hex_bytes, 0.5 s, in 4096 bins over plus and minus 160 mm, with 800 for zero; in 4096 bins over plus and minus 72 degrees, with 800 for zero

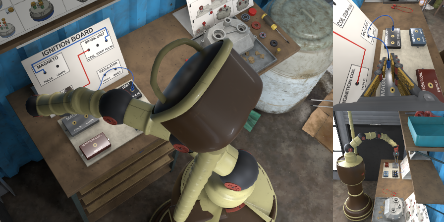R -221 1507 800, 54 71 45, 64 -1 -77, 12. Base. Camera 1619, 7 89 46, 100 -8 0

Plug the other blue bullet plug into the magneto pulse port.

48A8CB5379F6AAF6BCF15800800800
